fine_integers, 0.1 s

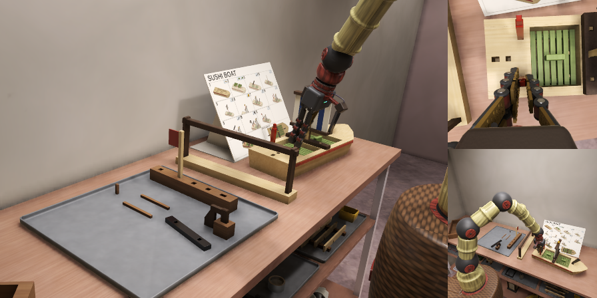R 522 -371 116, 30 -9 -95, -25 -97 1, 10. Camera 133 919 562, 42 -84 -35, -88 -47 8
52226,-37091,11636,30310,-3858,4887,1046

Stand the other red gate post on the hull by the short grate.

51994,-36899,10572,30391,-3884,4788,0
